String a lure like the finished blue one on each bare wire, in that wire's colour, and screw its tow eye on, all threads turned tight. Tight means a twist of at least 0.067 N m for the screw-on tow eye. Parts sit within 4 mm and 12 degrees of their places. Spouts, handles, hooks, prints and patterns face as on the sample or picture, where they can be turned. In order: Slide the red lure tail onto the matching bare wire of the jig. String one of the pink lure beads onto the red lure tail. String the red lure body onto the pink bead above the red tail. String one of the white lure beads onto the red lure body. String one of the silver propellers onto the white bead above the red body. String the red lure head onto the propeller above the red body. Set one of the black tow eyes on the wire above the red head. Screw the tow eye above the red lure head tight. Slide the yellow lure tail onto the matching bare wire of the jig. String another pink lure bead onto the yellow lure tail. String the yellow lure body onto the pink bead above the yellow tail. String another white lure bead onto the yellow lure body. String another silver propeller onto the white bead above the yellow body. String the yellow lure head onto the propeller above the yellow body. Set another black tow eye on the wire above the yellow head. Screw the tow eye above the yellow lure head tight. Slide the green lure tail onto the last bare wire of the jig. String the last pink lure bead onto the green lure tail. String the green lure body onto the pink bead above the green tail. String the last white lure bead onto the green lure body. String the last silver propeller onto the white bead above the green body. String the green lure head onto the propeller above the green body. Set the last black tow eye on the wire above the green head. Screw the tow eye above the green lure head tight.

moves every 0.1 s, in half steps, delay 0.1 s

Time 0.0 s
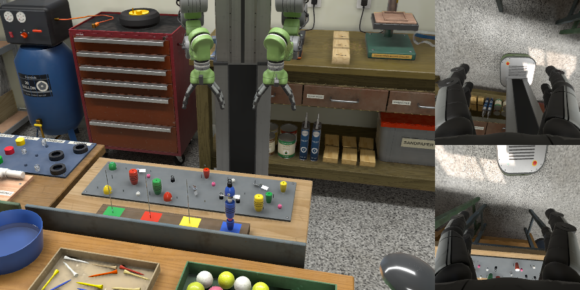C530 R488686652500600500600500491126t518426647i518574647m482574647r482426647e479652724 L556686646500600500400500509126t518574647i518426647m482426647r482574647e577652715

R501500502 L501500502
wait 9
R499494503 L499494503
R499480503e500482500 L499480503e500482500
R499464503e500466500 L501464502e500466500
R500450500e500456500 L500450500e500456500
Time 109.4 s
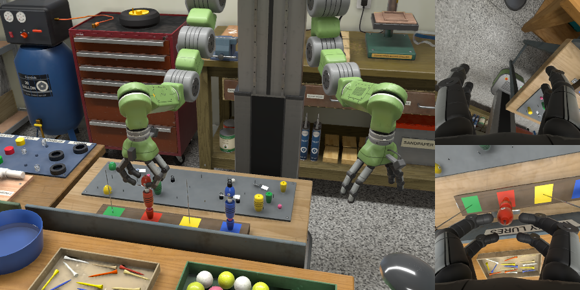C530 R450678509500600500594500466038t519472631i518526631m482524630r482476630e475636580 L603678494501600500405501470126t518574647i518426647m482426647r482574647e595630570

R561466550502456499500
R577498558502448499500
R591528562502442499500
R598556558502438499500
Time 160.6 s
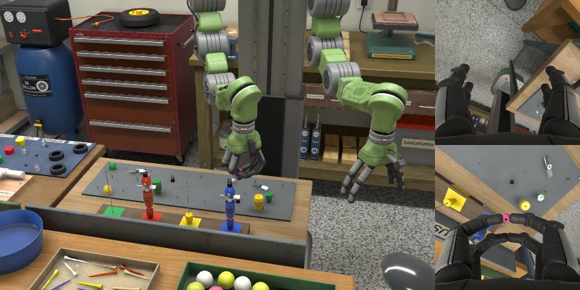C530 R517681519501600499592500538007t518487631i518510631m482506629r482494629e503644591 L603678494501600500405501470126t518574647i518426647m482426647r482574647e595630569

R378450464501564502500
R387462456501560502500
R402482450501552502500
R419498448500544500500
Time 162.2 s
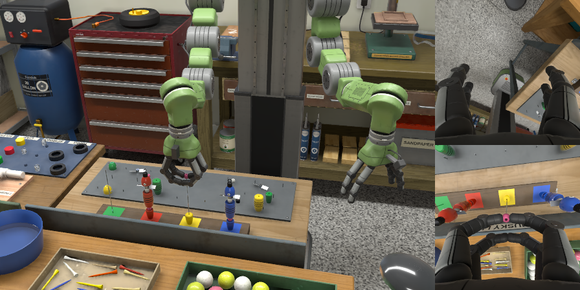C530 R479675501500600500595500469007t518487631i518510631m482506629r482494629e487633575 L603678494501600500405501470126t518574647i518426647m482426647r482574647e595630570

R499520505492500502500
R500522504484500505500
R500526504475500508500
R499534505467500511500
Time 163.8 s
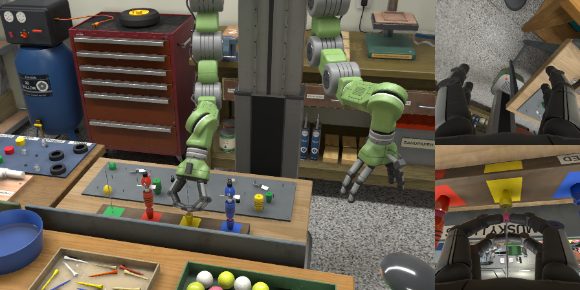C530 R478700500481578440595500469007t518487631i518510631m482506629r482494629e494661614 L603678494501600500405501470126t518574647i518426647m482426647r482574647e595630569

hold
hold
Rt500503498i500495498m500497498r500503498
R499500503t500500499i500499500m500499500r500501500
R499502503t500499500i500501500m500501500r500499500
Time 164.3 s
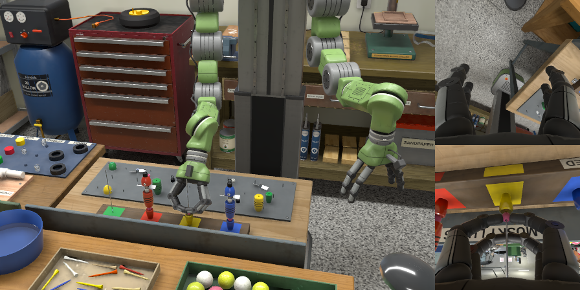C530 R478701500481578440595500470007t518487631i518510631m482506629r482494629e494661615 L603678494501600500405501470126t518574647i518426647m482426647r482574647e595630569

Rt500498500i500502500m500502500r500498500
R498502501t500498500i500502499m500502499r500498499
R499498503t500497500i500503500m500503500r500497500
R502484511t500493500i500509500m500511501r500489501
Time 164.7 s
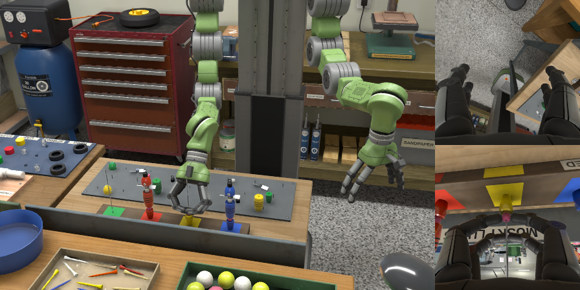C530 R478702500481578440595500470011t518485631i518512631m482508630r482492630e494661615 L603678494501600500405501470126t518574647i518426647m482426647r482574647e595630569

R505468520502500499500t500488500i500514500m500517501r500483501
R511458533508500498500t500486501i500515500m500518501r500482501
R516456549516500495500t500492501m500513500r500487500
R525460560522500494500
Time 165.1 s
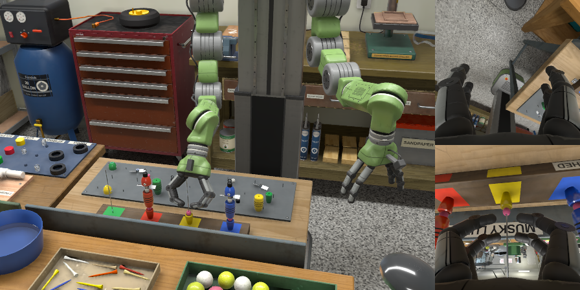C530 R480697504482579442595500470035t518473631i518524631m482522631r482478631e494662617 L603678494501600500405501470126t518574647i518426647m482426647r482574647e595630569

R535470565525500492500
R562482556530500491500t500501499i500500499
R589494542532500490500
R611504521535500488500
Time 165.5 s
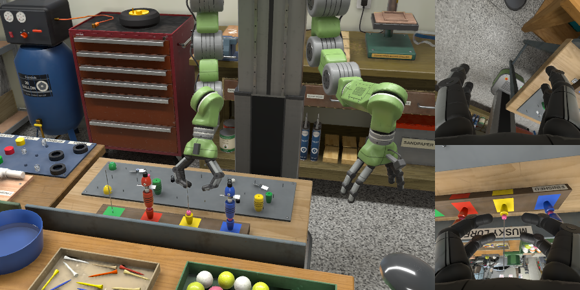C530 R487691517486588456595500470043t518470632i518529631m482529630r482471630e495661617 L603678494501600500405501470126t518574647i518426647m482426647r482574647e595630569

R620514509537500487500
R625522501538500489500
R618530501537500487500
R598536504532500488500
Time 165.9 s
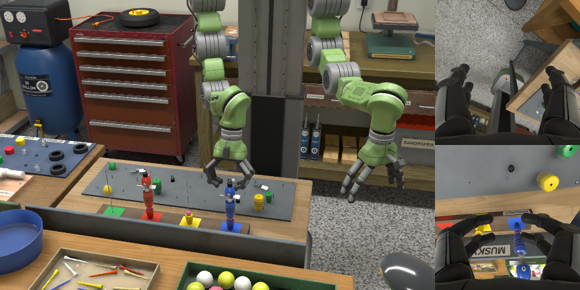C530 R511694520493597478595500470042t518471631i518529630m482529630r482471630e502657606 L603678494501600500405501470126t518574647i518426647m482426647r482574647e595630569

R574540507526500489500
R549540508517500494500
R527532507511500495500
R513522506
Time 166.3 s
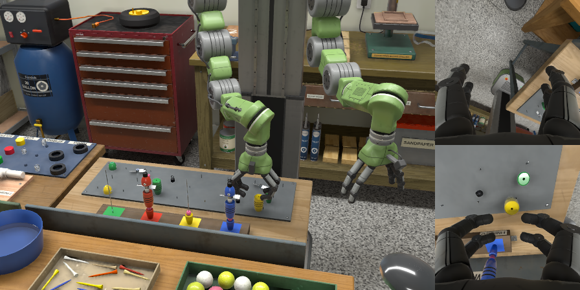C530 R528702521498600498595501469042t518471631i518529630m482529630r482471630e508651596 L603678494501600500405501470126t518574647i518426647m482426647r482574647e595630570

R505510504
R500504504
R499500503
hold
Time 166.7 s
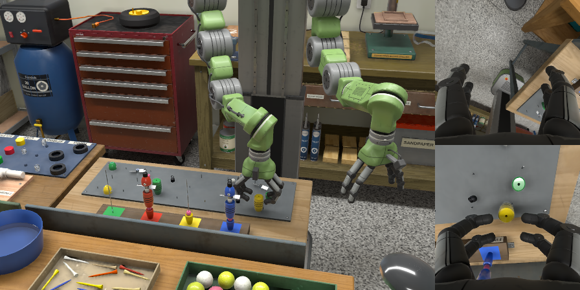C530 R530705522500600500595501469042t518471631i518529630m482529630r482471630e508651595 L603678494501600500405501470126t518574647i518426647m482426647r482574647e595630570

hold
hold
R498514504t500506500i500495500m500495500r500505500
R497528502t500512500i500489500m500489500r500511500
R497528502t500512500i500488500m500488500r500512500
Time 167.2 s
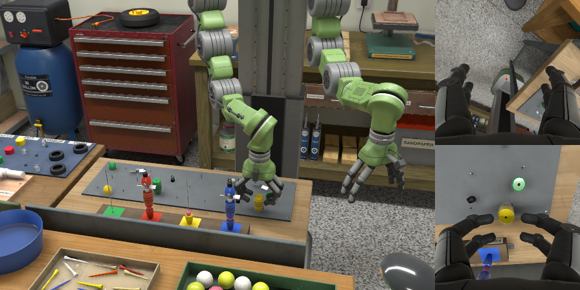C530 R530708522500600500595500469037t518474631i518527630m482527630r482473630e508651595 L603678494501600500405501470126t518574647i518426647m482426647r482574647e595630570

R498514501t500508500i500489500m500489500r500511500
R499506503t500497500i500501500m500495500r500505500
Rt500494499i500499500m500499500r500501500
Rt500497498i500496498m500498498r500502498
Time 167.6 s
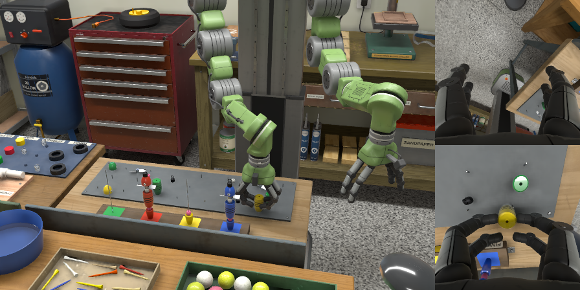C530 R530710521500600500595500469025t518479631i518520631m482516631r482484631e508651595 L603678494501600500405501470126t518574647i518426647m482426647r482574647e595630570

Rt500504497i500489496m500492496r500508496
Rt500508497i500488495m500490495r500510495
R497494502i500490496m500492497r500508497
R495480503t500508498i500489496m500494499r500505499
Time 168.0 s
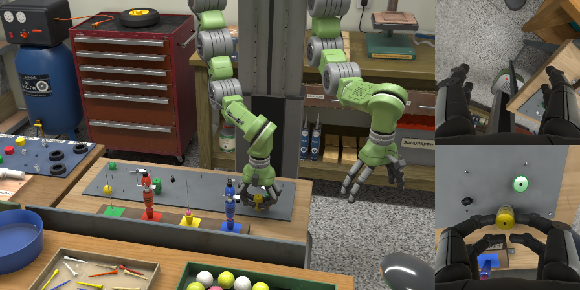C530 R530711521500600500595500469022t518478630i518516630m482509627r482491627e508651596 L603678494501600500405501470126t518574647i518426647m482426647r482574647e595630569

R491462501m500497500
R478438495
R464418487
R446400481
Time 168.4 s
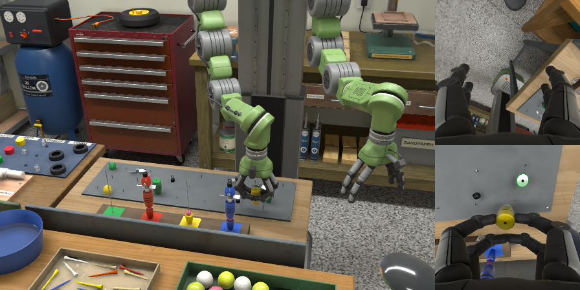C530 R527702520500600500595500469022t518479631i518517631m482506627r482493627e507651595 L603678494501600500405501470126t518574647i518426647m482426647r482574647e595630570

R434392477
R425390473
R421394471
R413400469
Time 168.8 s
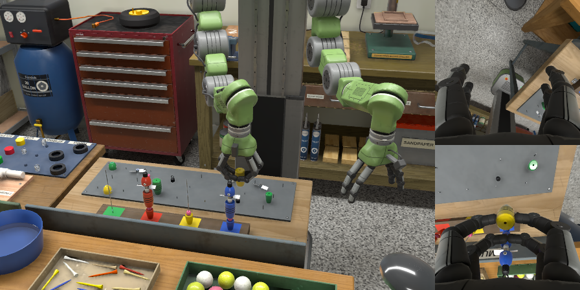C530 R514680515500600500595500469022t518479631i518517631m482506627r482493627e504645589 L603678494501600500405501470126t518574647i518426647m482426647r482574647e595630569

R408408467
R403426468
R400444467
R406474468
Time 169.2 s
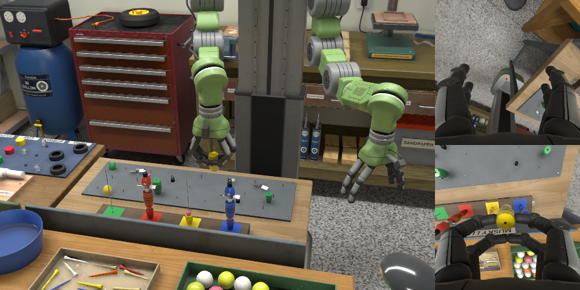C530 R495664508500600500595500469022t518479631i518517631m482506627r482493627e496630581 L603678494501600500405501470126t518574647i518426647m482426647r482574647e595630570

R419496470
R441512480
R461514489
R480512498
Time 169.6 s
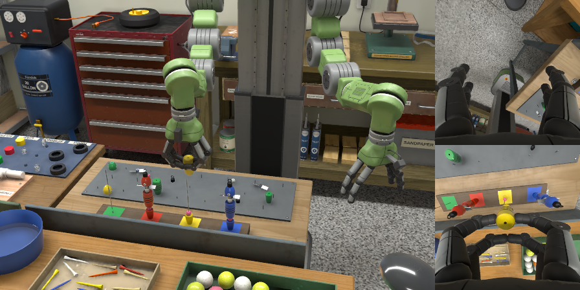C530 R480663501500600501595500469022t518479631i518517631m482506627r482493627e488626574 L603678493501600500405501470126t518574647i518426647m482426647r482574647e595630570

R492506502
R500504504
R500502504
hold
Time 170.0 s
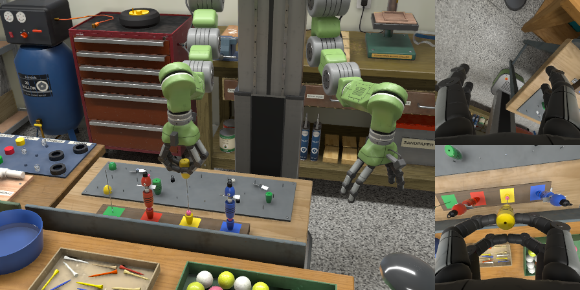C530 R479665501500600500595500469022t518479631i518517631m482506627r482493627e487627574 L603678494501600500405501470126t518574647i518426647m482426647r482574647e595630570

hold
R500500504
R501504506
R501512506
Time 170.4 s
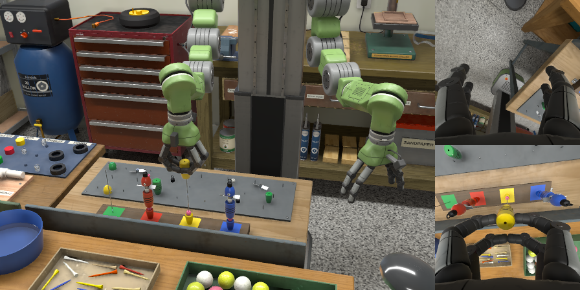C530 R479665501500600500595500469022t518479631i518517631m482506627r482493627e487627574 L603678494501600500405501470126t518574647i518426647m482426647r482574647e595630570

R501520506
R500532504
R499546503
R499566503
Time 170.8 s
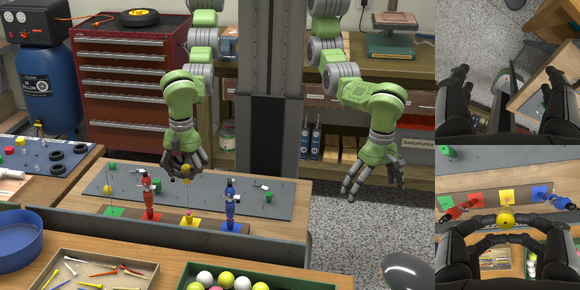C530 R479671501500600500595500469022t518479631i518517631m482506627r482493627e487630575 L603678494501600500405501470126t518574647i518426647m482426647r482574647e595630570

R499578503
R499578505
R498568504
R498552504
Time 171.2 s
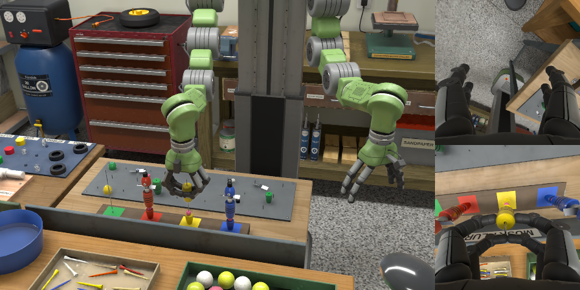C530 R479687501500600501595500469022t518479631i518517631m482506627r482493627e488635577 L603678494501600500405501470126t518574647i518426647m482426647r482574647e595630570

R499536503
R500516504
hold
hold
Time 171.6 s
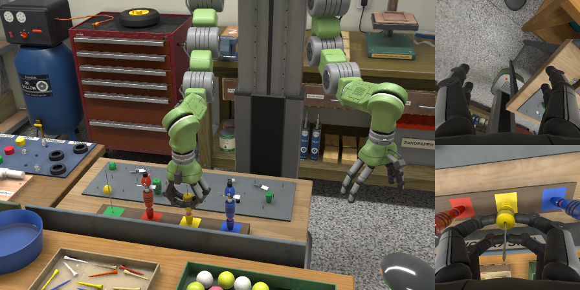C530 R479693501500600500595500469022t518479631i518517631m482506627r482493627e488637578 L603678494501600500405501470126t518574647i518426647m482426647r482574647e595630570

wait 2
R499500503t500505497i500491496m500499499
R499502503t500502499i500497499m500499500r500501500
Rt500499500i500501500m500501500r500499500
R499500503t500499500
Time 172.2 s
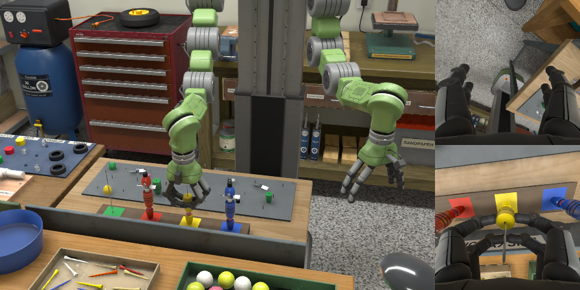C530 R479694501500600500595500469023t518478631i518517631m482507627r482493627e488637578 L603678494501600500405501470126t518574647i518426647m482426647r482574647e595630570

R499500503t500498500i500502500m500502500r500498500
Rt500498500i500502500m500503500r500497500
R499484505t500495500i500505500m500508501r500492501
R500464507t500494499i500508499m500516502r500485502
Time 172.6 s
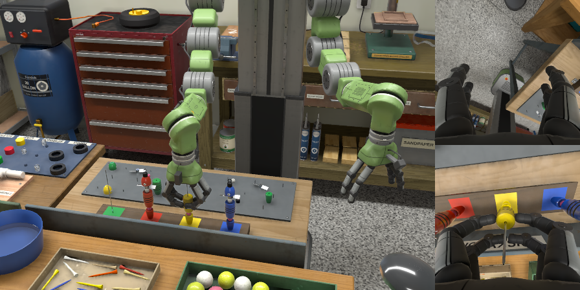C530 R479694501500600500595500469028t518476631i518520631m482509627r482490627e488637578 L603678494501600500405501470126t518574647i518426647m482426647r482574647e595630570

R503448517500496500500t500497500i500506499m500515502r500486502
R510446529500490500500t500501500m500511502r500489502
R519466547500488500500
R527492563500486500500
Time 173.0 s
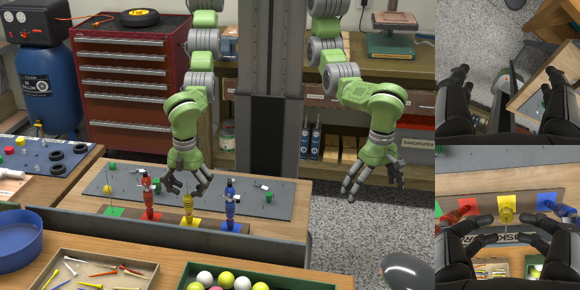C530 R480684505500600499596500473037t518473631i518526631m482524630r482476630e488638580 L603678494501600500405501470126t518574647i518426647m482426647r482574647e595630570

R539520579502484499500
R551540591502480499500
R557554599502478499500
R562560598502478499500
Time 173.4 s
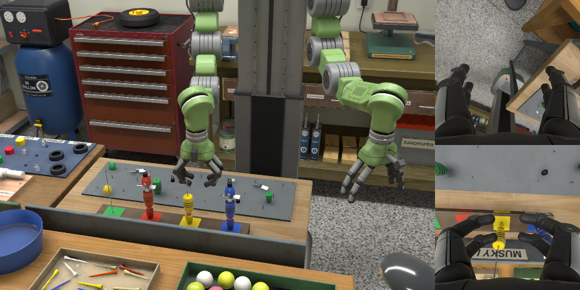C530 R489689521500600499599500485037t518474631i518526631m482525630r482474630e492647594 L603678494501600500405501470126t518574647i518426647m482426647r482574647e595630570

R564564597502476499500
R564564597502476499500
R559562593502478499500
R556562588500480500500
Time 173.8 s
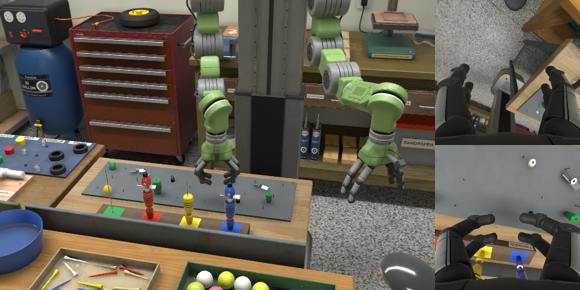C530 R502702541500600499600500502037t518474631i518526631m482525630r482474630e496658614 L603678494501600500405501470126t518574647i518426647m482426647r482574647e595630569

R548554576500482500500
R541544564502484499500
R529532548502490499500
R518522534500494500500
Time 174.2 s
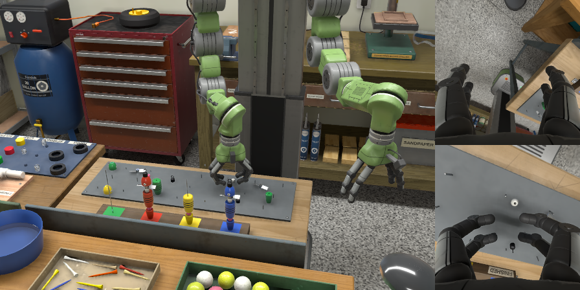C530 R512713556500600500599500515037t518474631i518526631m482525630r482474630e497662629 L603678494501600500405501470126t518574647i518426647m482426647r482574647e595630569

R510514520
R506506510
R501502506
hold
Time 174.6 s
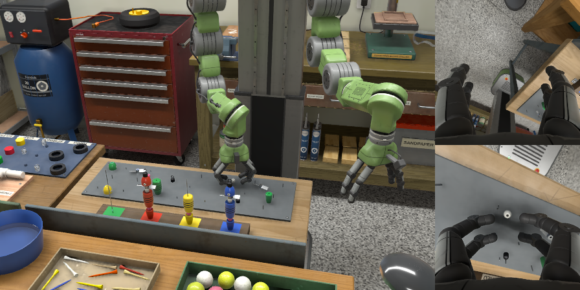C530 R514715559500600500599501516037t518474631i518526631m482525630r482474630e496663634 L603678494501600500405501470126t518574647i518426647m482426647r482574647e595630569

hold
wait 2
R501510502t501507500i500495500m500496501r500504501
R501520502
R501518502i500495500m500495500r500505500
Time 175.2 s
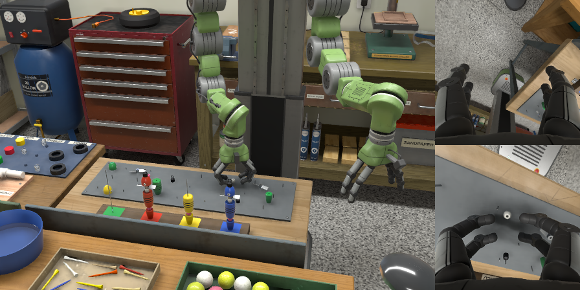C530 R514716559500600500599500516035t518475631i518526631m482525630r482475630e496663634 L603678494501600500405501470126t518574647i518426647m482426647r482574647e595630569

R498510501t500502500i500495500m500495500r500505500
Rt500501500i500495500m500495500r500505500
Rt500501500i500495500m500495500r500505500
Rt500502500i500495500m500495500r500505500
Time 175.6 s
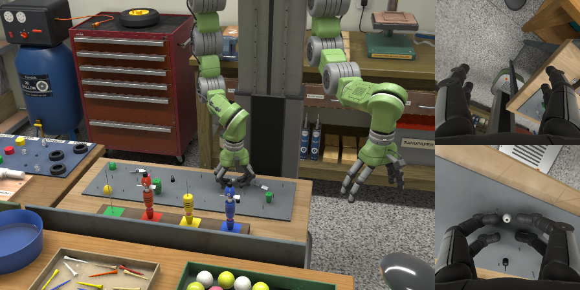C530 R514719559500600500599500516022t519481631i518519631m482519631r482481631e496663634 L603678494501600500405501470126t518574647i518426647m482426647r482574647e595630569

Rt500503500i500495500m500495500r500505500
Rt500504500i500495500m500495500r500505500
Rt500504500i500495500m500495500r500505500
Rt500504500i500495500m500495500r500505500
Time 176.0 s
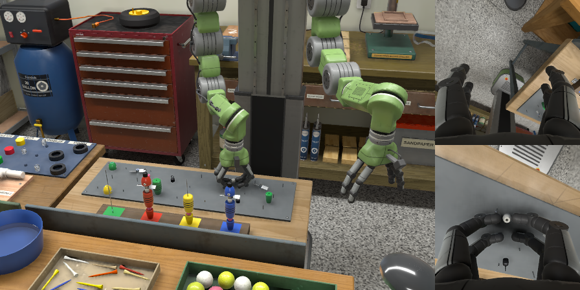C530 R514719559500600500599500516014t519484631i518513631m482513631r482486631e496663634 L603678494501600500405501470126t518574647i518426647m482426647r482574647e595630569

Rt500501500i500498500m500495500r500505500
Rt500499500i500501500m500495500r500505500
Rm500495500r500505500
Rt500503498i500496498m500498498r500502498
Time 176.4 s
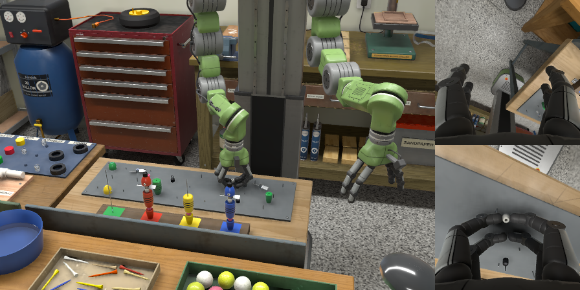C530 R514719559500600500599500516010t519485631i518512631m482508631r482492631e496663634 L603678494501600500405501470126t518574647i518426647m482426647r482574647e595630569

Rt500506497i500492496m500496496r500504496
Rt500508496i500489494m500492494r500508494
R501496502t500507497i500490495
R500484500r500507497
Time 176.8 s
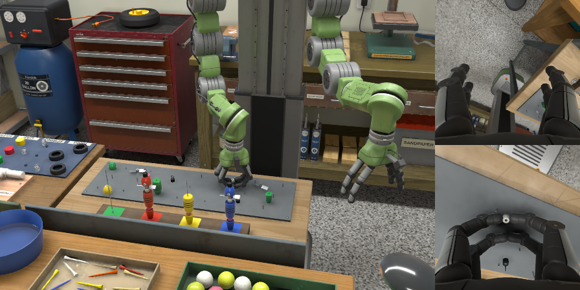C530 R514719559500600500599500516008t519487630i518510630m482506629r482494629e496663634 L603678494501600500405501470126t518574647i518426647m482426647r482574647e595630569

R494468494m500493497
R486446481
R477426465
R468414447
